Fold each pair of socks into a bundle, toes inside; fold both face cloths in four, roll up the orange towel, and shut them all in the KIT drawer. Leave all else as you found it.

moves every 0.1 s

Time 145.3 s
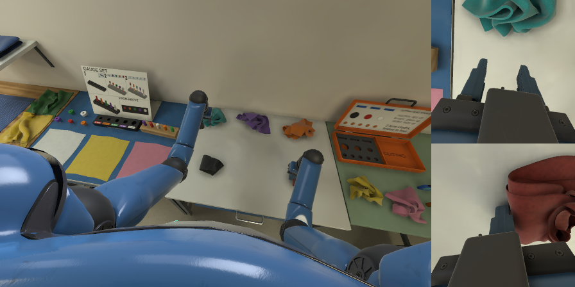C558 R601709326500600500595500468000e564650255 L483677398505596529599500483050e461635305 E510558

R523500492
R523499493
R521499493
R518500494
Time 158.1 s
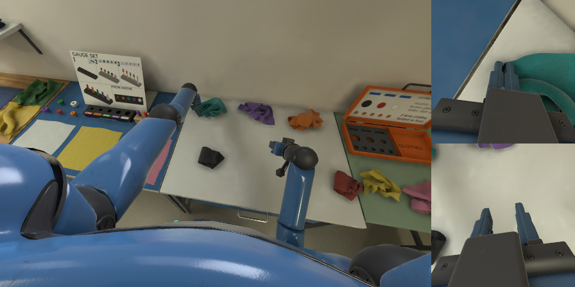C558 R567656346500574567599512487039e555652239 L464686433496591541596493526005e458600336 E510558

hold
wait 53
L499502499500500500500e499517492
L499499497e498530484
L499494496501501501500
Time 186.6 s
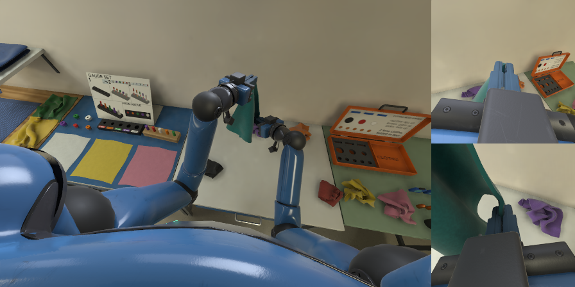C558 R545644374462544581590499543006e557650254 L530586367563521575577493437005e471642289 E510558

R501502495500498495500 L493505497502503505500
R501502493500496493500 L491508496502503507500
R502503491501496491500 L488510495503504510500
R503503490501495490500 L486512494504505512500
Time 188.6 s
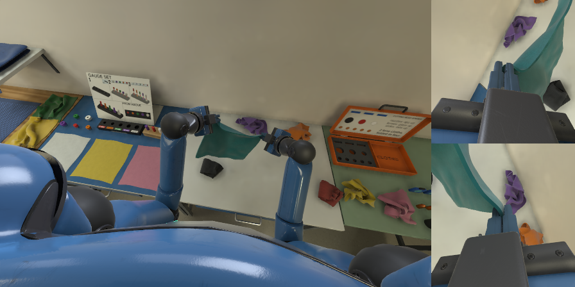C558 R551645351478567571539439569006e555652243 L500622356550559563519563425005e454650271 E510558

R500497488501494488500 L489521494504506514500
R499497489501494488500 L489520494504506514500
R498498489500494487500 L489520494504505514500
R497498489501495488500 L490520494504505514500
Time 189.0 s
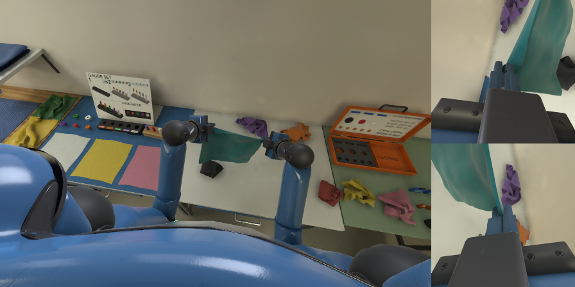C558 R550644345486570570517432571006e555652240 L495633353541566563496570428005e452652264 E510558

R497499489501495489500 L491520493504505513500
R497499490500495489500 L492517494504505512500
R497499491500495490500 L493514495503504511500
R497499493501496493500 L495512496502503508500
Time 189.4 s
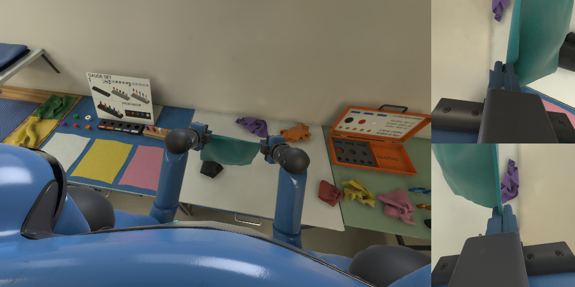C558 R549644341491571570502430571006e554652237 L491640350534569563479571433005e449652257 E510558

R498499495501497495500 L496510497502502506500
R499499497500498496500 L497506498501502505500
R500500498500499497500 L498503498501501503500
hold
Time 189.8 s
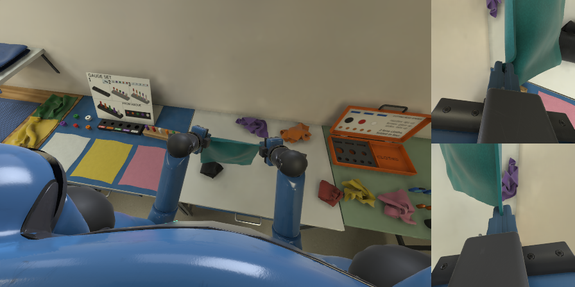C558 R548644339494571571494429570003e554652235 L490644349530571564471571436005e448652254 E510558

hold
R500499500
hold
hold
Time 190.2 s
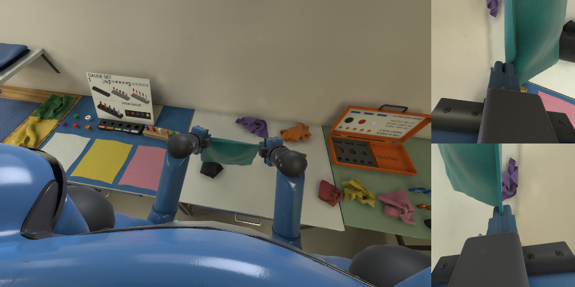C558 R548644339494571571493429570003e554652235 L490644349530571564471571436005e448652254 E510558

B499498500
B494493500
L500499500500500501500 B488485500
B482478500
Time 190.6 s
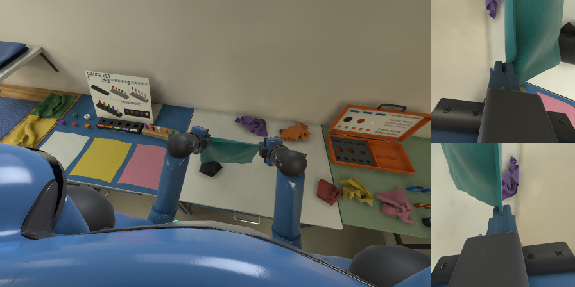C558 R548644338494571570493430571003e556652233 L490644348530571564471570435005e450652252 E510558

B478472500
B474468499
L502499497 B473465499
B472465500
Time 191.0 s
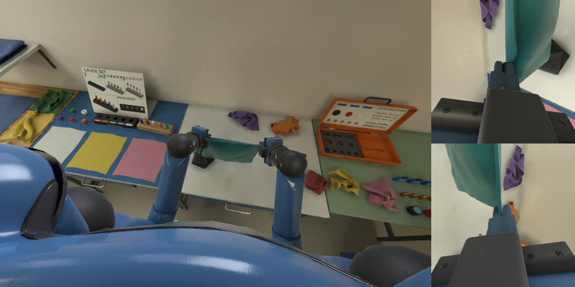C558 R548644339494571571494429570003e554652236 L490643349530571564470571436005e448652254 E510558

B474467500
B476470499
B480474499
B485481500
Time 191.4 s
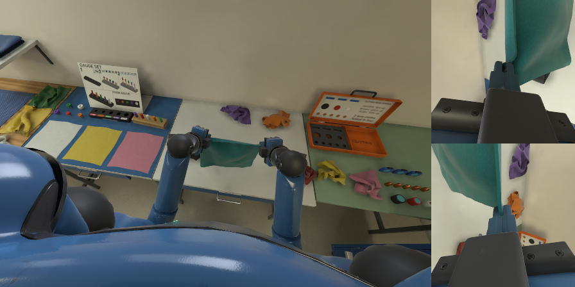C558 R548644339494571571494429570003e555652234 L490643349530571564470571436005e449652253 E510558

B491488500
hold
hold
hold
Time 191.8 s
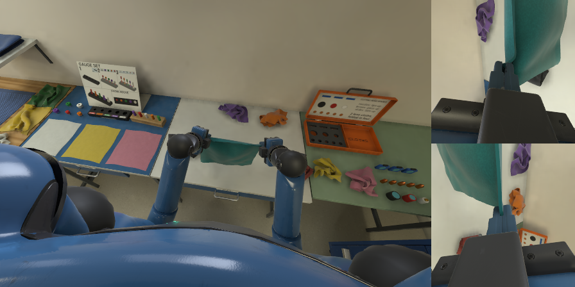C558 R548644339494571571494429570003e554652235 L490643349529571564470571436005e448652254 E510558

hold
hold
hold
hold
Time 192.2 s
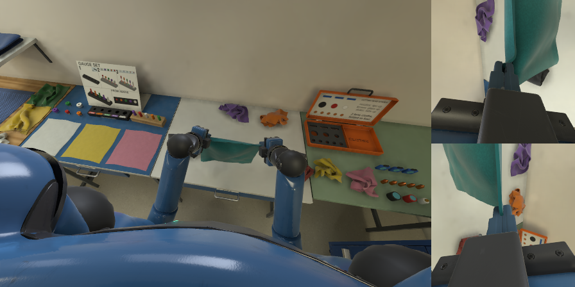C558 R548644339494571571494429570003e555652235 L490644349530571564470571436005e448652254 E510558

hold
hold
hold
hold
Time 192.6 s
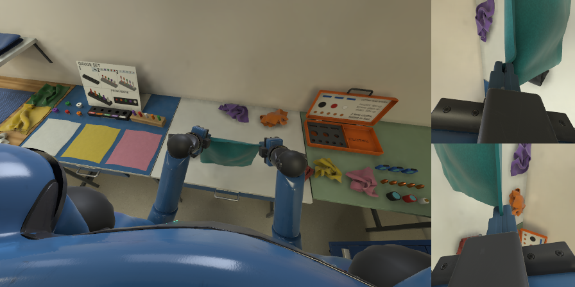C558 R548644339494571571494429570003e555652235 L490644349530571564470571436005e448652254 E510558

hold
hold
hold
hold
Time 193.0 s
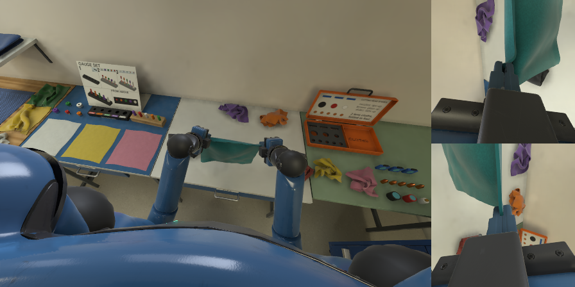C558 R548644339494571571494429570003e554652235 L490644349530571564470571436005e448652254 E510558

hold
hold
hold
hold
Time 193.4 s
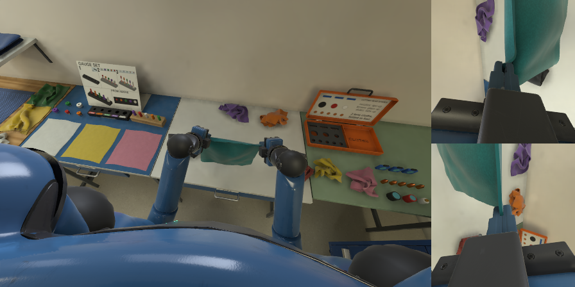C558 R548644339494571571494429570003e554652235 L490644349530571564470571436005e448652254 E510558

hold
hold
hold
hold
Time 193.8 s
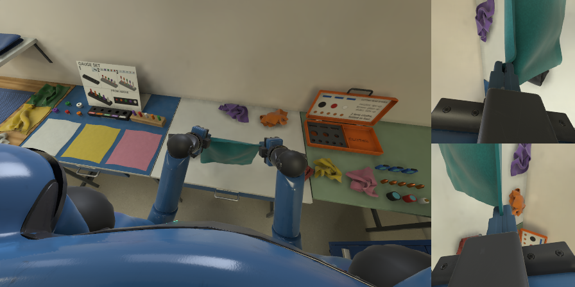C558 R548644339494571571494429570003e554652235 L490644349530571564470571436005e448652254 E510558

hold
hold
hold
hold
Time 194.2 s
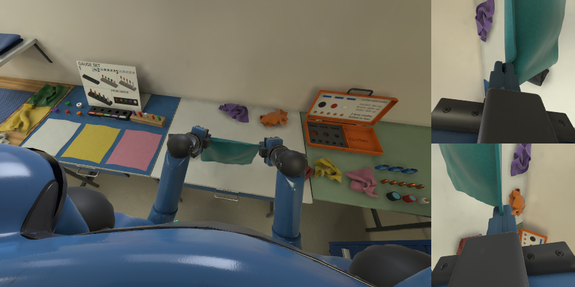C558 R548644339494571571494429570003e554652235 L490644349530571564470571436005e448652254 E510558

hold
hold
hold
hold
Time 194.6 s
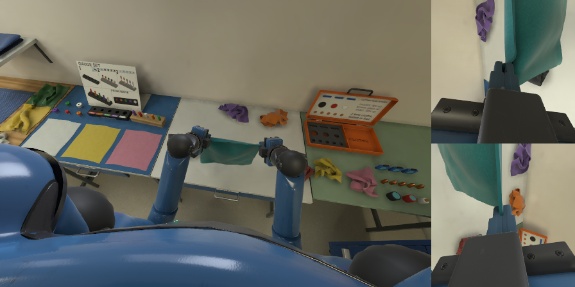C558 R548644339494571571494429570003e554652235 L490644349530571564470571436005e448652254 E510558

hold
hold
hold
hold
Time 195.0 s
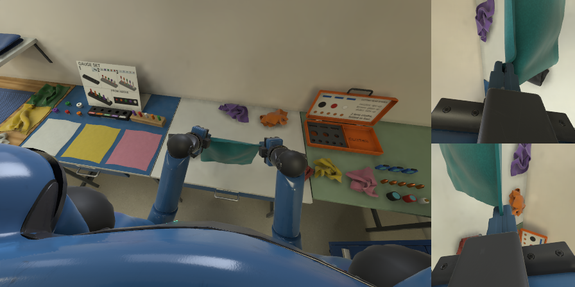C558 R548644339494571571494429570003e554652235 L490644349530571564470571436005e448652254 E510558

hold
hold
hold
hold
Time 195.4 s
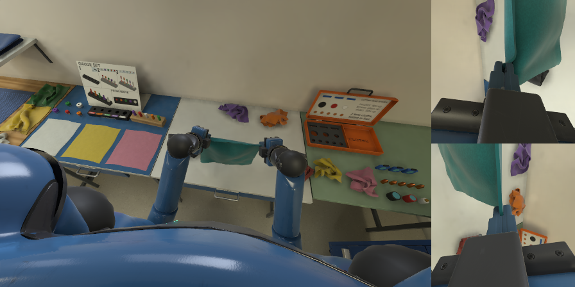C558 R548644339494571571494429570003e554652235 L490644349530571564470571436005e448652254 E510558

R500501500 L500501500
R500503500 L500503500
R501507501499500500500 L501507501
R501510501 L501510501499499501500
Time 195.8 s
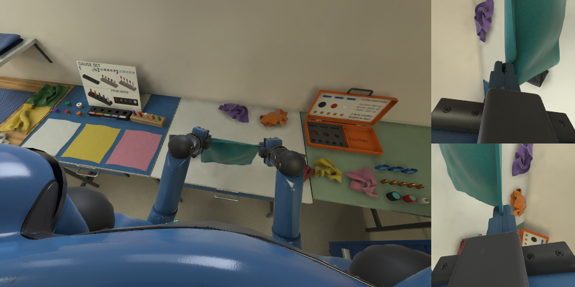C558 R548646339494571570494430571003e554652235 L490646349529571564470570435005e448652253 E510558

R501512502499501500500 L502513502
R501515504499501500500 L502515504499499501500
R501517507498500500500 L502517506498499501500
R502519509497500500500 L502519508498499501500
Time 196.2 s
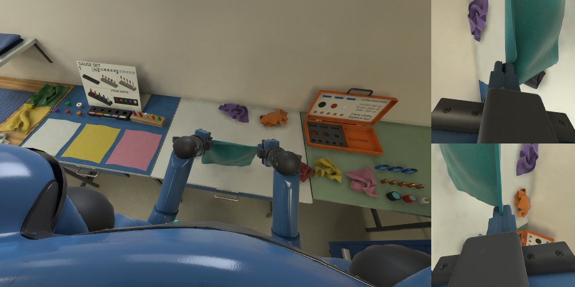C558 R549653342495573568494432573003e554652234 L491653351527573562470568433005e448652253 E510558

R503518512497501500500 L503518512498499501500
R503516515497502500500 L503516516497499501500
R504515519497501499500 L503515519497498501500
R504515521497501499500 L503515521497498501500
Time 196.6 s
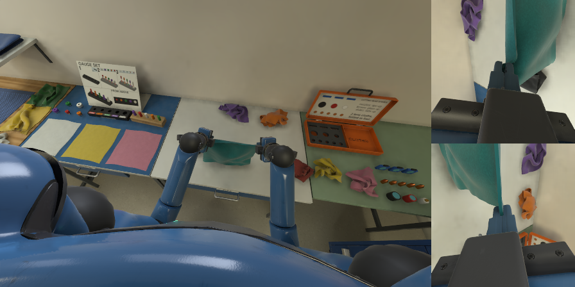C558 R550661349496576565495435576003e554652239 L493661359525576560471565430005e450652257 E510558

R504514522497501500500 L504514522497499501500
R504513522497501500500 L504514522497499502500
R504514521497502500500 L503514521497499502500
R504515519496502500500 L503515520497498501500
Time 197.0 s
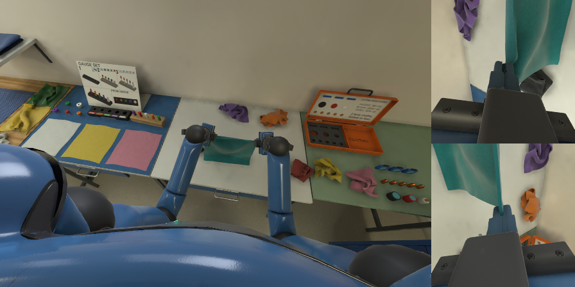C558 R552667359498579561497439579003e554651248 L494667368522579556471561426005e453651266 E510558

R503515518496502500500 L503515519497498501500
R503515519497502500500 L503515518497498502500
R503516519496502500500 L503516518497498502500
R504516518496502500500 L503516518496498501500
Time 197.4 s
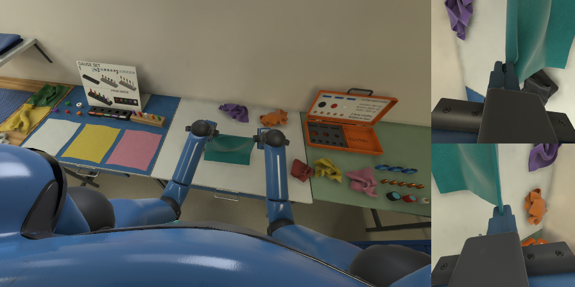C558 R553675367499583556500444583003e554650257 L496675377519583553472556422005e456650274 E510558

R504516518496502500500 L503516518496498501500
R503516518496502500500 L503516518497498501500
R503516518496502500500 L503516518497498502500
R503516517497502500500 L503516518496498502500
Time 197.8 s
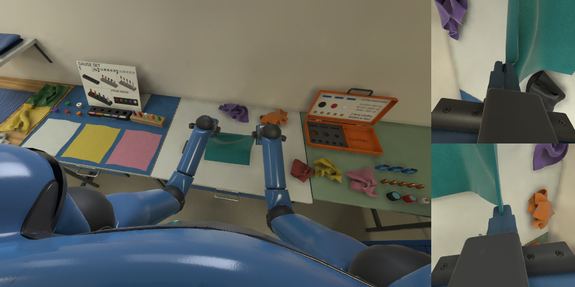C558 R554682376501586551502449586003e554647266 L497682385516586549473551418005e459647282 E510558

R503516517497502500500 L503516518496498501500
R504516517496501500500 L503516518497498501500
R504516517496501500500 L503517517497499501500
R503517517497502500500 L503517517497499501500
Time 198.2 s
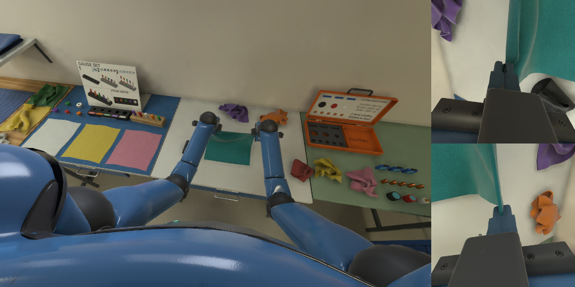C558 R556689383502588547504453588003e554643275 L499689392514588545474547415005e462643291 E510558

R503517517496502500500 L503517517497498501500
R503517517496501500500 L503517517497498501500
R503516517497501500500 L502516516497499501500
R503515516497501500500 L502515515497499501500
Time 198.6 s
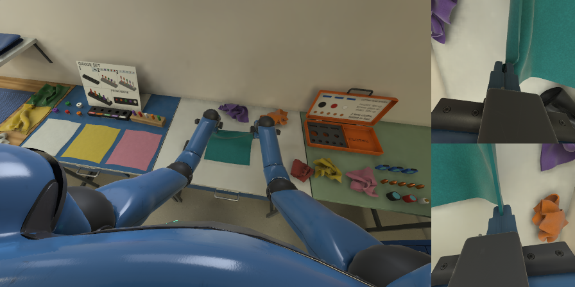C558 R557698391503591541506458591003e555637286 L500698401511591540475541412005e466637301 E510558

R502513513497501500500 L502513513497499501500
R502511510498501500500 L502511511497499501500
R502509508498501500500 L502509509
R501507507 L501507507499499500500
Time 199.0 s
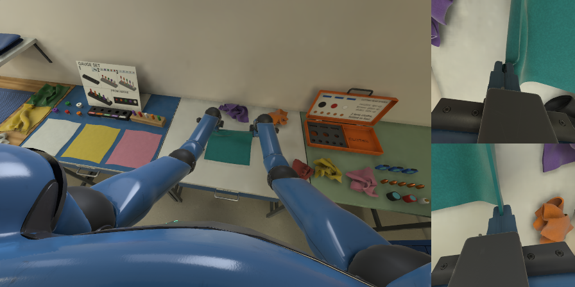C558 R558703396503592538507462592003e555630295 L501703406510592537476538411005e469629311 E510558

R500504505 L500504504
R500502502499500500500 L500502502
hold
hold
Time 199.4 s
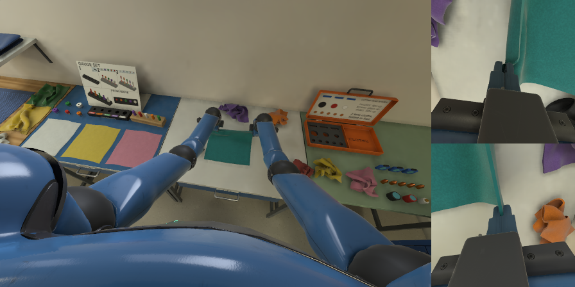C558 R558704397503593537507462592003e555627298 L501704407510593536477538410005e470627313 E510558

L500499500
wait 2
R500499499 L500499499
R500497497 L499497497
R499495495501500500500 L499494495501501500500
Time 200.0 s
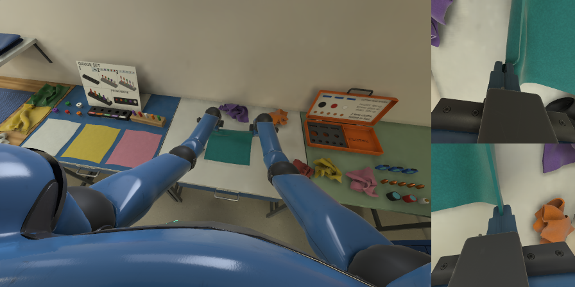C558 R558703397503593537507462592003e555628297 L501703406510593537477538410005e469627312 E510558

R499492493502499500500 L498492493502501500500
R498489490503499500500 L497489490502501500500
R498487488503499500500 L496488488503502499500
R497488485503498500500 L496488486504502499500
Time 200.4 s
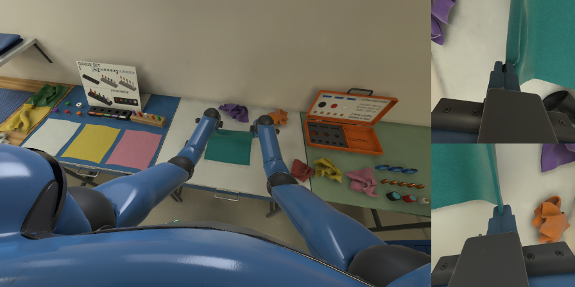C558 R557699393503591541506459591003e555635289 L500699402511591540475541412005e466634304 E510558

R497489484504498500500 L495489484503502499500
R497492483504498499500 L494492483503502499500
R497495482504498499500 L494495483504502499500
R497498481504498500500 L494498482505502499500
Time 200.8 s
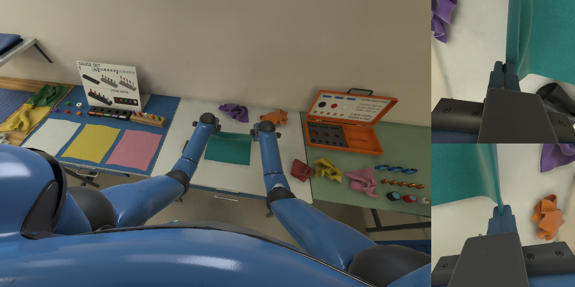C558 R556695386502589546503454589003e554642278 L498695396514589544473546415005e462642294 E510558

R497499481505498500500 L494499482505502499500
R497500480505498500500 L494501481504502498500
R497501479505497500500 L493502481505502498500
R497502480505497500500 L493502482505502499500
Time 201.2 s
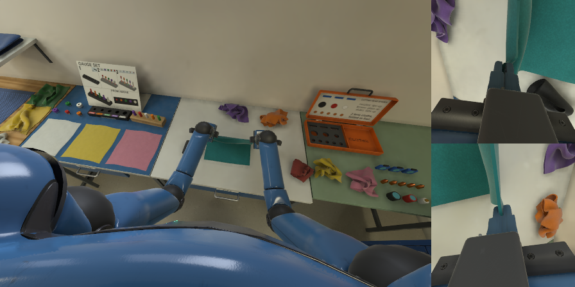C558 R554695376499585553499447585003e554647265 L495695387518585550472553420005e458647282 E510558

R497503480505498500500 L493502482505502499500
R497503481505498500500 L493503483505503499500
R498504482505497500500 L493505484504503499500
R498507483505497500500 L494508484504502499500
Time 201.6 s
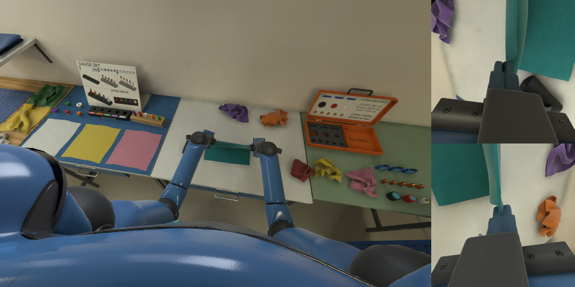C558 R552697368497581559496441581003e554650253 L493697379523581555469559425005e454650271 E510558

R498510484505498500500 L494510485504502499500
R498512484504498500500 L493512486504502499500
R498514484504498500500 L493515486504502499500
R499516485504497499500 L494516487504502499500
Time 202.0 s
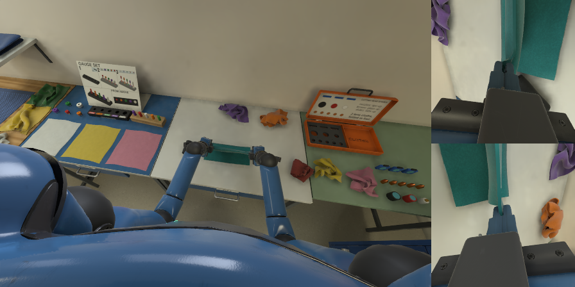C558 R551701361494577563494436577003e554652243 L491701373526577558469564430005e451652262 E510558

R499516486504497499500 L494517488503502499500
R500516487504498500500 L493517489503502499500
R500516487503499500500 L493517490503501499500
R500516489503499500500 L494516491503501500500
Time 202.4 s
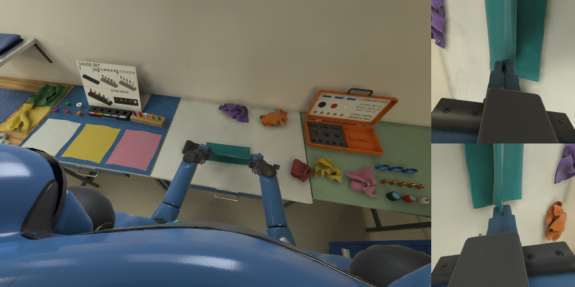C558 R550709355492573568491432573003e554652236 L489709367531573561468568434005e449652255 E510558

R501515491503498500500 L494514493502501500500
R502512492 L494512495502501500500
R502509494501500500500 L495510497
R501507496501500500500 L496508499
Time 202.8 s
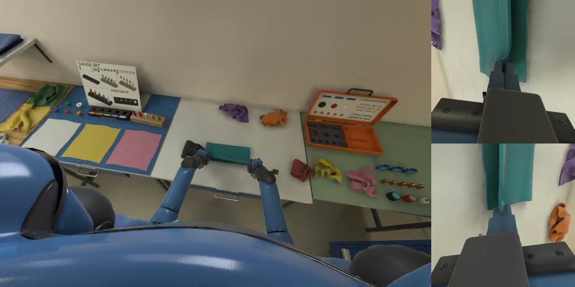C558 R549713352490571570490430571003e554652233 L488714364533571562467570437005e448652253 E510558

R501505498 L497505500
hold
R502501499
L498500501501499500500
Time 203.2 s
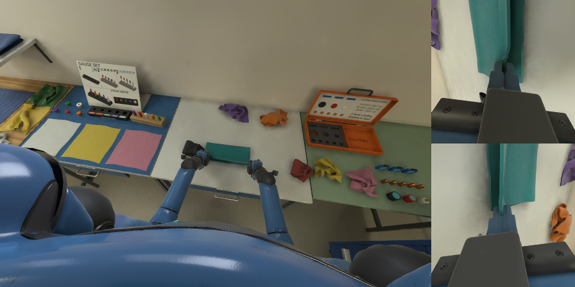C558 R549715351490571570490429570003e554652233 L488715363533571562467570437005e448652253 E510558

hold
hold
R502500500500500499510 L498501501500500501503
R502500500500500499506
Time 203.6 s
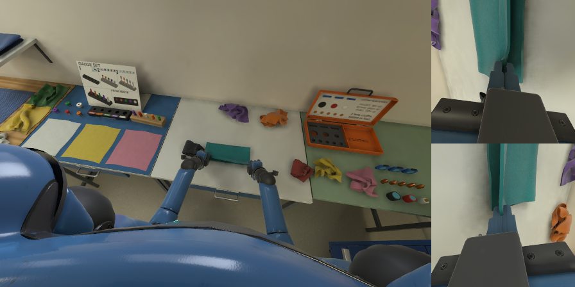C558 R549715351490571570490429570003e554652233 L488715363534571562467571437005e448652252 E510558

hold
hold
R500500500500500500511 L499500500500499500512
R500499499 L499499499
